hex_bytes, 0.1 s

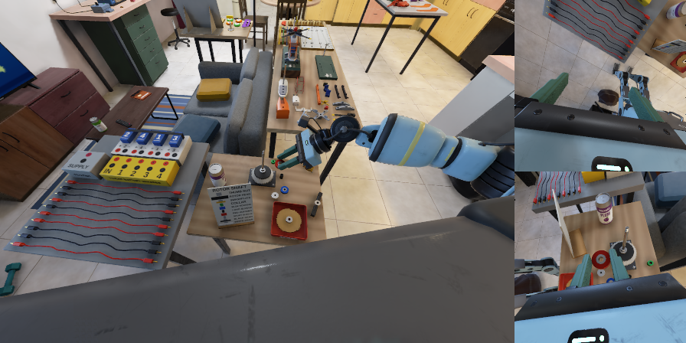R 82 452 355, -74 67 1, 2 1 100, 33. L -458 141 64, 0 100 0, 99 0 16, 110. Base. Head -9 55. Camera 651, 0 82 57, 100 0 0

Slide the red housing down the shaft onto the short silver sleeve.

8B18BD85F7C4800842D31800800800800800800000800800800800800
